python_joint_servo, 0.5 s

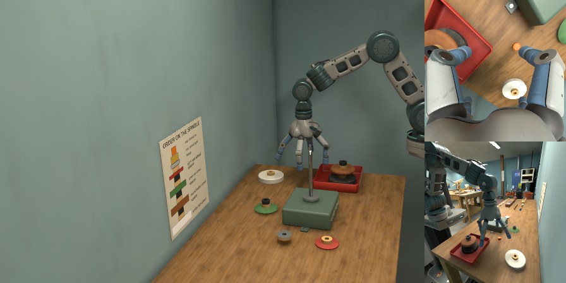R joints 37 -45 24 101 1 55 7, 584 -51 109, 0 -1 -100, 100 0 0, 156, tips 0 -74 157, 74 0 157, 0 101 154, -102 0 154. Torso joints 590. Base. Camera 217 1485 724, 41 -86 -32, -91 -41 -8
arm.servo_j([0.648, -0.782, 0.424, 1.760, 0.015, 0.960, 0.123])
arm.gripper.move(0.156)
arm.move_thumb(0.000, -0.074, 0.157)
arm.move_index(0.074, 0.000, 0.157)
arm.move_middle(0.000, 0.101, 0.154)
arm.move_ring(-0.102, 0.000, 0.154)
torso.move(0.590)
base.move(0.000, 0.000, 0.000)

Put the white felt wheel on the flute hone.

arm.servo_j([0.472, -0.575, 0.753, 1.345, 0.043, 1.031, 0.135])
arm.move_middle(0.000, 0.100, 0.154)
arm.move_ring(-0.101, 0.000, 0.153)
